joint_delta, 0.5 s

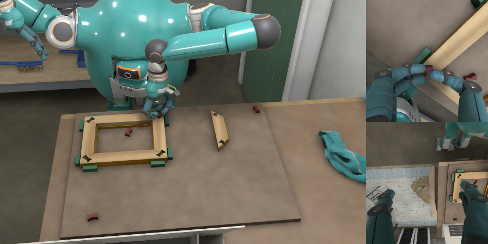R joints 56 134 2 115 -37 102 126, 291 -330 270, 0 0 -100, 0 100 0, 126, tips 0 -75 146, 12 74 147, -12 74 147. L joints 129 57 -87 134 -76 75 54, 326 61 43, 2 -2 -100, 66 -75 3, 7, tips 0 14 130, 12 -11 131, -12 -9 131. Torso joints 406. Base. Camera 1339 38 950, -73 7 -68, 10 100 0

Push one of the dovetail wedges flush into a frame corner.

L495498496502491497503493t500497498i500502499m500502499 B500500500
